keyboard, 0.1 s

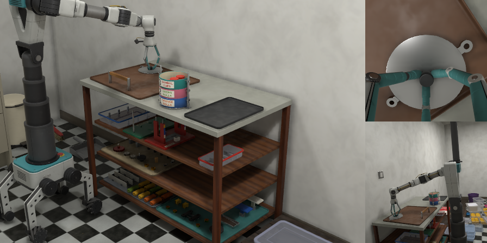R -206 971 3175, 0 100 0, 47 0 88, 19, tips 0 -15 198, 14 9 199, -14 8 199. Base. Camera 995, 0 39 92, 100 0 0

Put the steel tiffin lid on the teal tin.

> d1 r10 s3 z3
